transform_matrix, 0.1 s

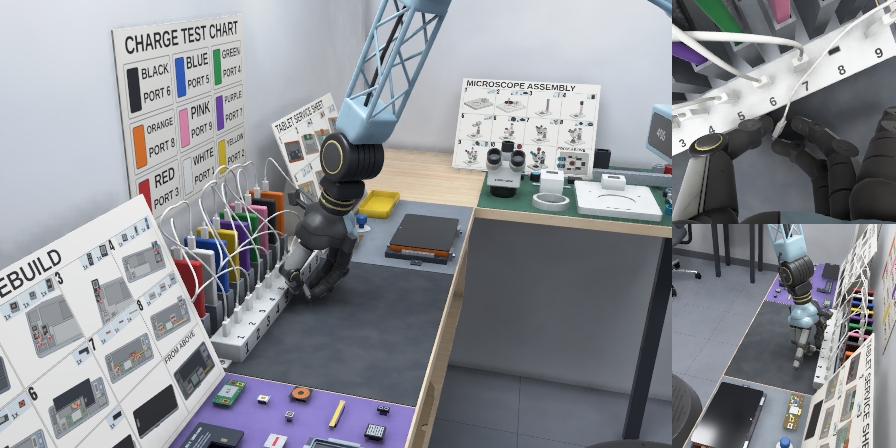R 775 -39 31, 29 -16 -94, -63 -77 -6, 24, tips 0 -27 172, 30 125 157, 0 21 178, -30 -6 165. Base. Camera 640 1054 574, 7 -93 -36, -100 -8 1
matrix: 0.719 -0.629 0.294 0.775 -0.612 -0.774 -0.161 -0.039 0.329 -0.064 -0.942 0.031; gripper: 0.024; thumb: 0.000 -0.027 0.172; index: 0.030 0.125 0.157; middle: 0.000 0.021 0.178; ring: -0.030 -0.006 0.165
base: 0.000 0.000 0.000

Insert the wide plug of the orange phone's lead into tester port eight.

matrix: 0.718 -0.630 0.295 0.775 -0.613 -0.774 -0.161 -0.039 0.330 -0.065 -0.942 0.031; gripper: 0.025; thumb: 0.000 -0.026 0.177; middle: 0.000 0.021 0.179
